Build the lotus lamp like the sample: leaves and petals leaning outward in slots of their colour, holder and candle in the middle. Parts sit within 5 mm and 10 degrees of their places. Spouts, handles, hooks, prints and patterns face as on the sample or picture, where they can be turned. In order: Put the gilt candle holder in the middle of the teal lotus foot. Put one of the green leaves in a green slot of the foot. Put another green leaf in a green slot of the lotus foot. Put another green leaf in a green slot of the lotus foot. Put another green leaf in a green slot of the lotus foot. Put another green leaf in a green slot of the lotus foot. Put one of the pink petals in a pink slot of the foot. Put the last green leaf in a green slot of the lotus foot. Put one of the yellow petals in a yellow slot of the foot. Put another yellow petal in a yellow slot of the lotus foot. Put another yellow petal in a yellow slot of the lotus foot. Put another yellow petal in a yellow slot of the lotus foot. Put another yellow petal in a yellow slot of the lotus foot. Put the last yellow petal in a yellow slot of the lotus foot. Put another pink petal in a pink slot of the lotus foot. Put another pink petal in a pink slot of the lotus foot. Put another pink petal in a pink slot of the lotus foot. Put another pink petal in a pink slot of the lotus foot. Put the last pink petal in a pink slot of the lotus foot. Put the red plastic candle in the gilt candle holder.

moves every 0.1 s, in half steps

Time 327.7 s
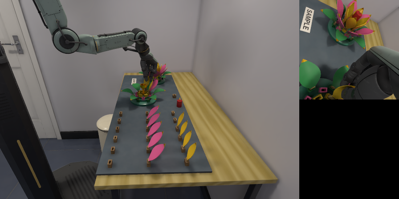C528 R496593492499597477551521584000t519547648i531563650m508565649r487550570e411529434

R502514500
R500510500
R500506500
hold
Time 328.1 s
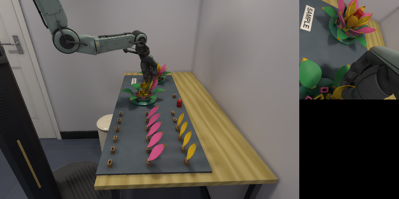C528 R496596492499597477550521584000t519547648i531563650m508565649r487550570e412528434

hold
R500500500
hold
Rt501503499i500499500m500499500
R500500502t500501500i500499500m500499500
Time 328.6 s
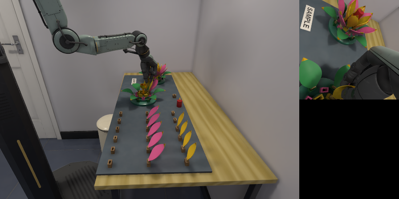C528 R496596492499597477551520584000t519547648i531563650m508565649r487550570e411528434

Rt500499500i500501500m500501500
hold
Rt500499500i500501500m500502500
Rt500499500i500502500
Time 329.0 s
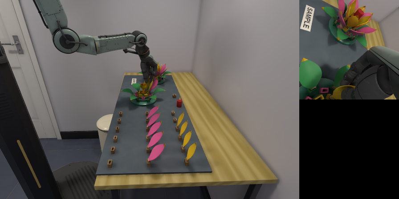C528 R496596492499597477551520584000t519546649i531565650m508566650r487550570e412528434

Rt500495500i500504500m500504500
Rt500492500i500509500m500507500r500499504
R504492501t500494500r500499506
R510478502499498504500r500499507
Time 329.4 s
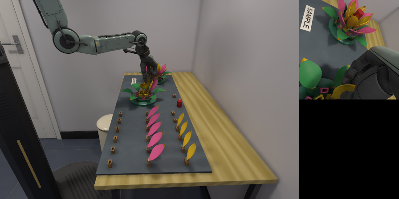C528 R497595492499597477550520584014t519539649i531572650m508573650r487549573e412528434

R516464499499500506500r500499506
R529458489497504505500
R538456473497512504500
R545458450499520504500r500500501
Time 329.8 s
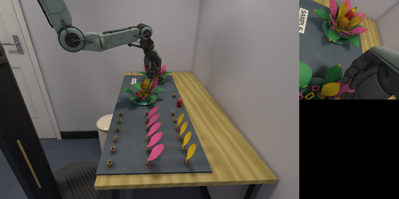C528 R502587489495597475553523582016t519539649i531574650m508574650r487548579e417527436

R549468428500526502500
R550486414500530500500
R549502408500532500500
R548512406500532498500
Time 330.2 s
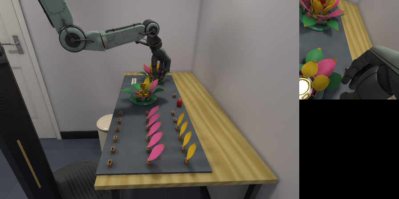C528 R513583472489597478569523568016t519539649i531574650m508574650r487548580e421527433

R544516405498532498500
R542520404498532498500
R544520405498530498500
R544520405498530498500
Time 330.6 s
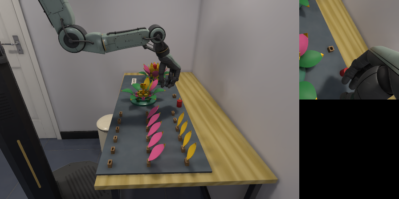C528 R522587451485597482584523550016t519539649i531574650m508574650r487548580e423526429

R542522404498532498500
R542522404498532498500
R542522404499532496500
R540524404499530496500
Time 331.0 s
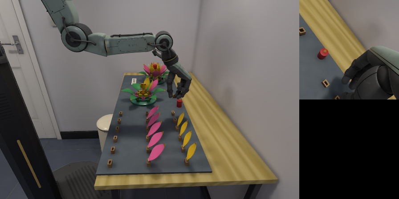C528 R531592430482597486594522528016t519539649i531574650m508574650r487548580e429524425

R537526409498528498500
R529528418498526498500
R518530430498520498500
R508534449500512498500
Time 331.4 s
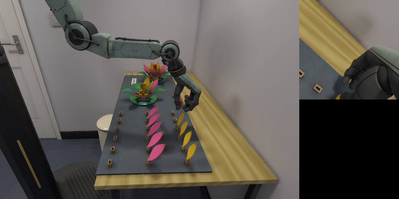C528 R538598411480597490597521510016t519539649i531574650m508574650r487548580e436522420

R500534467500506500500
R495532483
R497524493498498498500
R496512499
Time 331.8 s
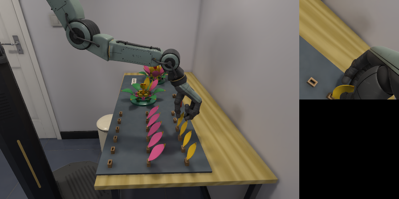C528 R538605406480598491598521507016t519539649i531574650m508574650r487548580e438521418

R498502500500498500500
hold
hold
Rt500503500i499496500m500497500
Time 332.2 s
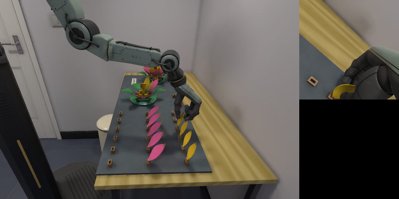C528 R537605406480598490597521508016t519539649i531574650m508574650r487548580e438521418

Rt500505500i499494500m500495500
R500500502i500494500m500495500
Rt500505500i500494500m500495500
Rt500504500i500494500m500495500
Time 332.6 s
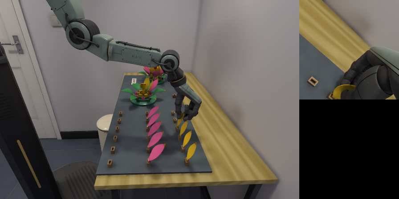C528 R537605406480598490597521508003t519544649i531566650m508567650r487548580e438521418

Rt500504500i500494500m500495500
R500492500t500505500m500495500
R500472500t500502499i500498499m500499499
R498456502500502500500t501506498i499497498m500499499r500500499
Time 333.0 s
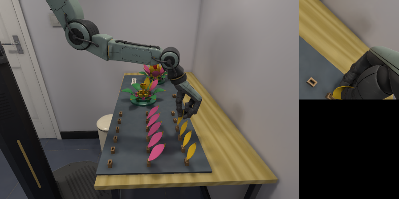C528 R537601406480598490598521508000t519546649i531563650m508564650r487548580e437521418

R494452509500506500500t501508497i499496498m499498498r500500496
R485454525500512500500
R470456549500524500500i499496499m500496499r500500496
R456460569500534502500r500500497
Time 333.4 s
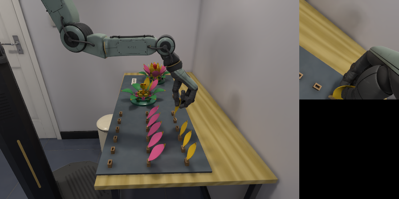C528 R533591414480598493598520495000t519547648i531563650m508564650r487549575e430524421

R447470581500540502500r500500497
R446478585500542502500i499495498r500501497
R446482585500542502500
R446482585500544502500m499497498r500501497
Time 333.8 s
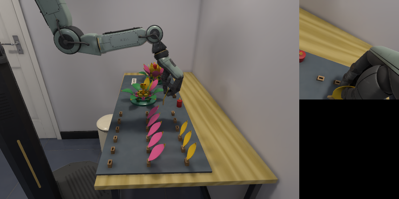C528 R520585433478598500591520464000t519547649i531562650m509564650r487549571e420527427

R446484585500544502500
R446486587500542502500i499497499r500501497
R443490589500542502500
R444496587500542502500
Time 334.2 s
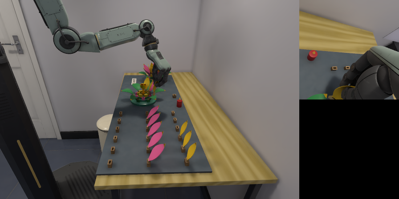C528 R508583452480598506575519437000t519547648i531562650m508564650r487551568e415528432

R446502587502542502500r500501499
R451512580502538502500
R458524565500532502500
R470530547500524502500
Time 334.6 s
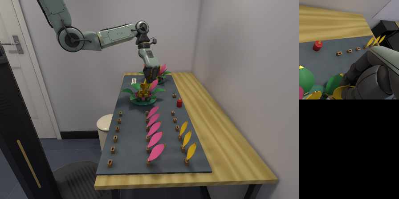C528 R498586467482598511555519419000t519547648i531562650m508564649r487551567e415527437

R484532527502512502500
R494526511
R498514502502502500500
R500502500
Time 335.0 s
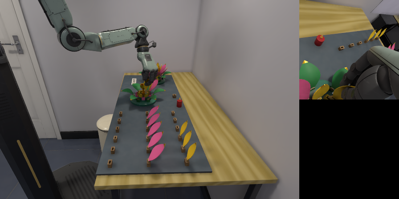C528 R497590470482598513552520417000t519547648i531562650m508564649r487551567e416527438

hold
hold
R500506500500502502500
R500512500499506504500
R500514500
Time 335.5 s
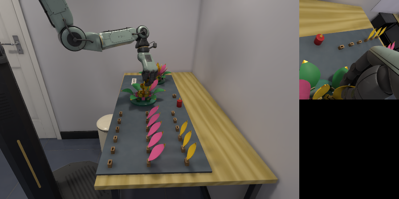C528 R497591470481597513550521416000t519547648i531562650m508564649r487551567e417527439

R500514500
R500516500
R500514500
R500512500i498495499
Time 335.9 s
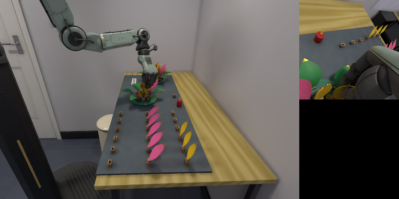C528 R497595470481597513549521416000t519547648i531562650m508564649r487551567e417527439

R500508500
R500504500
R500502500
hold
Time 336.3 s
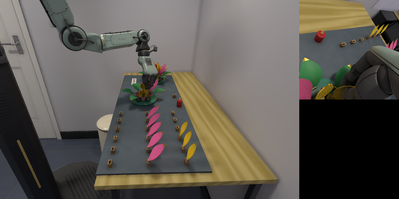C528 R497596470481597513549521416000t519547649i530562651m508564650r487551567e417527439

hold
Rt501506498i499497498m500498499
R502500498t500502500i500499500m500499500
Rt500499500i500501500m500501500
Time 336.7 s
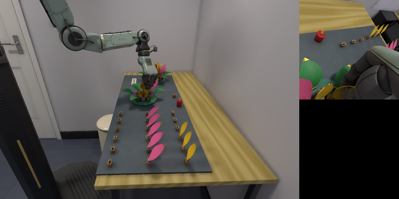C528 R497596470481597513549521416000t519546649i530562651m508564650r487551567e417527439

hold
Ri500503501m500501500
Rt501500500i500504501m500501500
Rt501498500i500502499m500503500
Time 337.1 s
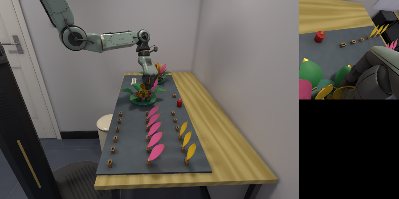C528 R497596470481597513549521416000t519544649i530563651m508565650r487551567e418527439

R500498500t501494500i500509500m500507500r500499503
R499484494502498500500t500492499i501513499m500508500r500497507
R497468487504494501500t500494500i501511500m500506500r500497508
R496462479504488501500t500498500r500499507
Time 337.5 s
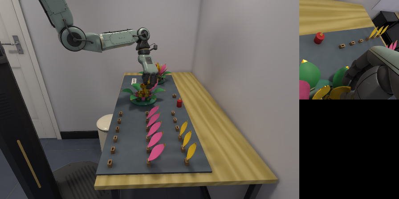C528 R497592468480597514551522417017t519537648i531573650m508573650r487548574e416527438

R496466471504484501500t500501500i500501500r500500505
R504474458504480503500
R517484444502476502500r500500502
R534494431500472500500
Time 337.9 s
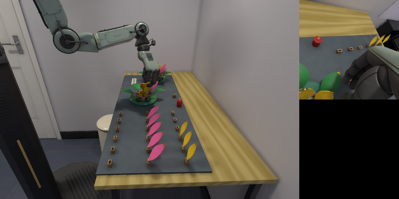C528 R498586459477596513563525426017t519538648i531574650m508574650r487548579e412528433

R546502422498468500500
R556506417498468498500
R560510416498468498500
R559512418498468498500
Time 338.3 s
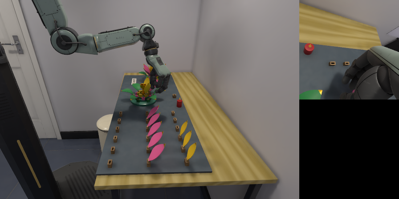C528 R510588441475597507579525444017t519538648i531574650m508574650r487549579e414528430

R559512418499468496500
R559514418499468496500
R559514418497468495500
R559514418497466495500
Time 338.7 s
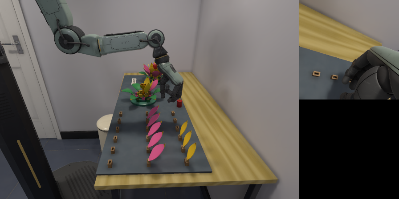C528 R523591423475597500591523465017t519538648i531574650m508574650r487549579e422527426

R558514416499466496500
R556516417499468496500
R554518417499470496500
R542522423500472498500
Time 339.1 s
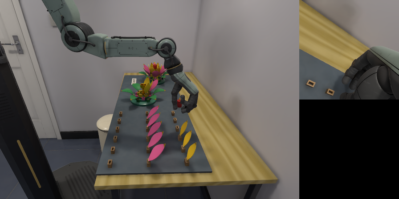C528 R535594404478597494597521488017t519538648i531574650m508574650r487549579e433523419

R528524432500474498500
R513530446500480498500
R502534460500484498500
R495532476500488498500
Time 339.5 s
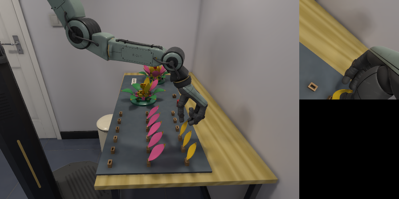C528 R539601392479597491598521505017t519538648i531574650m508574650r487549579e440519413

R494528489500492500500
R496518497
R500506500
hold
